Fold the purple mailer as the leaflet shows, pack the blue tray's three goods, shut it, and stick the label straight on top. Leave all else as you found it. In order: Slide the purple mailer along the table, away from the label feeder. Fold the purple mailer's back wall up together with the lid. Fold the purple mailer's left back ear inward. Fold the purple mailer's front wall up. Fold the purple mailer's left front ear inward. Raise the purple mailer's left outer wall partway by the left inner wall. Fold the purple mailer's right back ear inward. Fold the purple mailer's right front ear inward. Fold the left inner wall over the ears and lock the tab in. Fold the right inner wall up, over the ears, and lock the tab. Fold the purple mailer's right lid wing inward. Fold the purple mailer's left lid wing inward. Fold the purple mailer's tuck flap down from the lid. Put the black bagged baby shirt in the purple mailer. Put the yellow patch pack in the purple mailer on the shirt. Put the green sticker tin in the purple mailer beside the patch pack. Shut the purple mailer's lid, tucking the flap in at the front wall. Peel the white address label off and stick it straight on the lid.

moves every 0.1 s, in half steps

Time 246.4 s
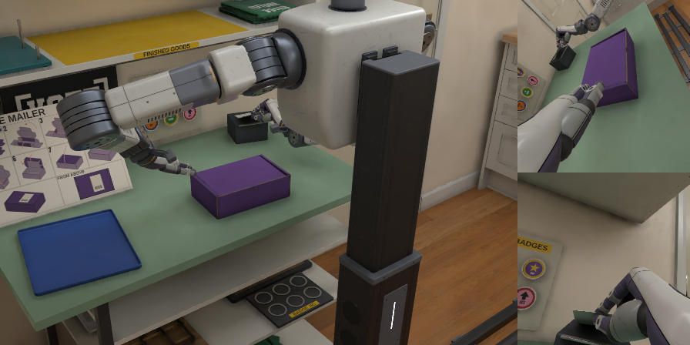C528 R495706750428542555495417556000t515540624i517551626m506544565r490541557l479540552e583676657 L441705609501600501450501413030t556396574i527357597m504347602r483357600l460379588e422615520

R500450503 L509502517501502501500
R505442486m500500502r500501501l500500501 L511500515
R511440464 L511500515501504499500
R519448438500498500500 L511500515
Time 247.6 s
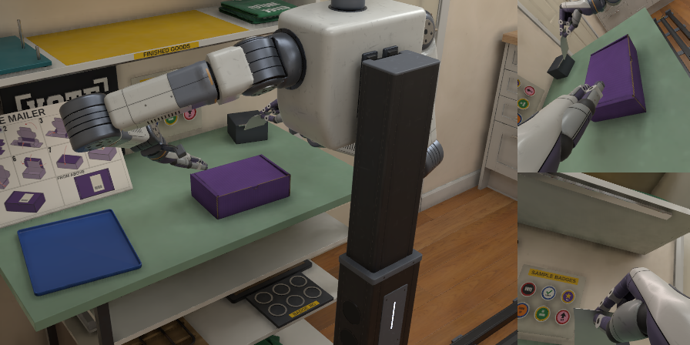C528 R504690704422542546488417555000t515541624i517552626m506545564r490543557l478542552e607682618 L447706619501600502447503415030t556396574i527357597m504347602r483357600l460379588e420620528

R518502386501488501500r500500499l500500499 L511500515
R518504386499488501500m500500499 L506500511
R515504386499488501500
R504506392500490500500
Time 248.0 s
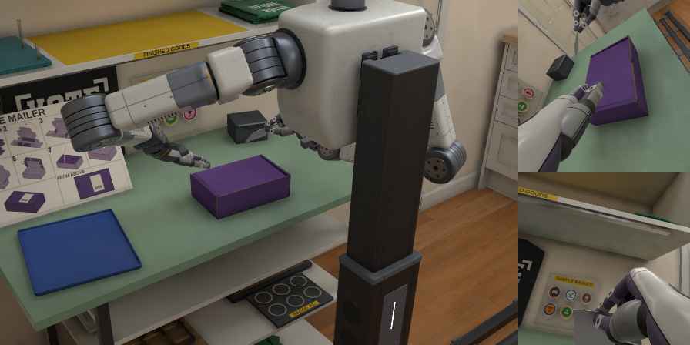C528 R507690684419542541484417554000t515541624i518551626m506545563r490543556l478542551e618678606 L449706621502600502446503416030t556396574i527357597m504347602r483357600l460379588e420621530

R489510397500492500500
R465516417
R448522436t502507498i500494498r500501499
R436524449500498500500t502506498i500495498
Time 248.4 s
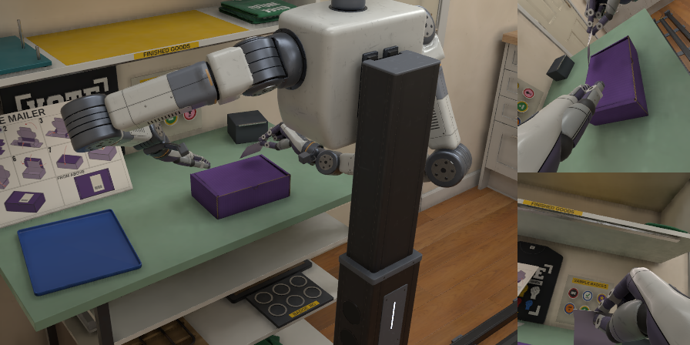C528 R501693663417542537482417553000t515541624i517551626m506545563r490543556l478542551e616676596 L449706621502600503446503416030t556396574i527357597m504347602r483357600l460379588e420621530

R437522453t502505499i500497499m500500501r500500501l501500501
R458514469m500499502r500499502l501499502
Rm500499503
Rr500499502
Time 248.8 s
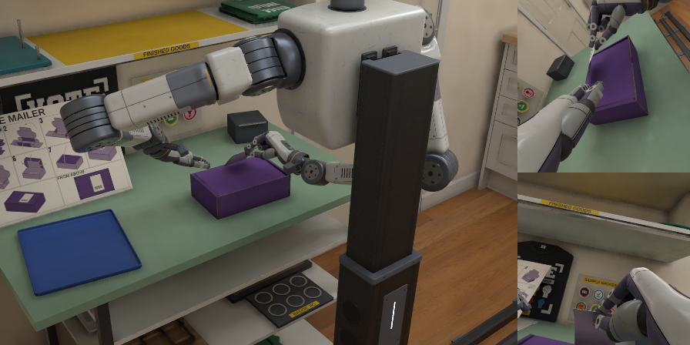C528 R493696656417542537482417553000t515540624i517551626m506544565r490542558l479541553e609677593 L449706621502600502446503416030t556396574i527357597m504347602r483357600l460379588e420621530

hold
hold
hold
hold
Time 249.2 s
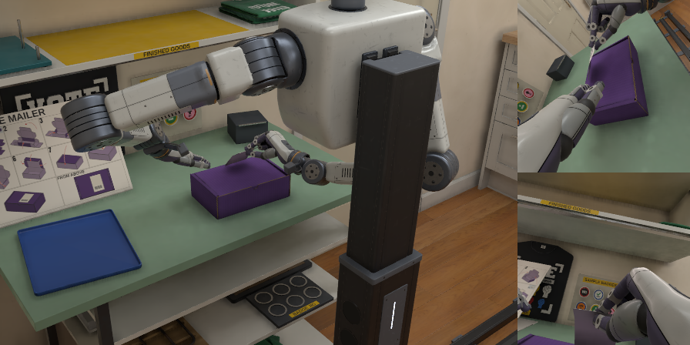C528 R493696656417542537482417553000t515540624i517551626m506544566r490542559l479541553e609677594 L449706621502600502446503416030t556396574i527357597m504347602r483357600l460379588e420621530

L501500499
hold
hold
L499500499
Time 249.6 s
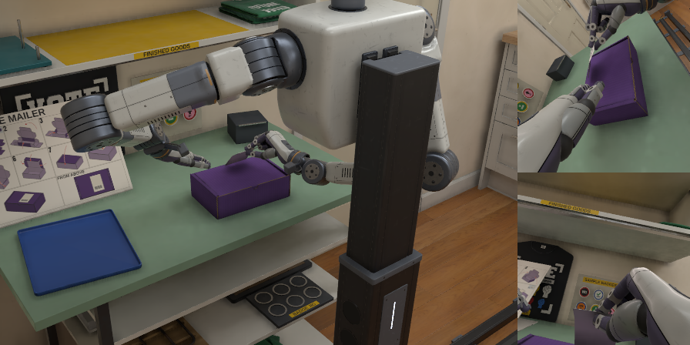C528 R493696656417542537482417553000t515540624i517551626m506544566r490542559l479541553e609677594 L449706621502600502446503416030t556396574i527357597m504347602r483357600l460379588e420621529

hold
hold
R504514496
R508526488 L506502505
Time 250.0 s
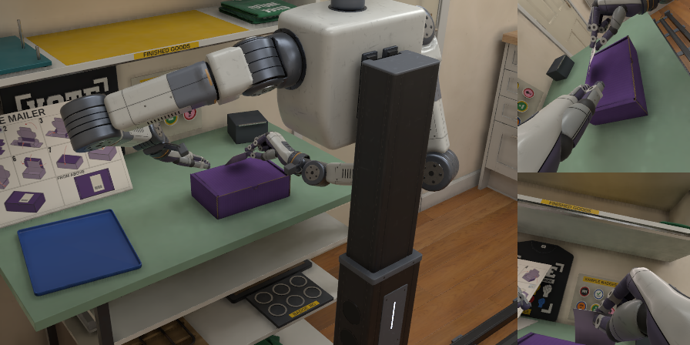C528 R493698656417542537482417553000t515540624i517551626m506544566r490542559l479541553e609677594 L449706621502600502446503416030t556396574i527357597m504347602r483357600l460379588e420621529

R511532485 L534514531
R511530485 L565526559e496536570
R511532485 L584534577
R509532487 L584536580
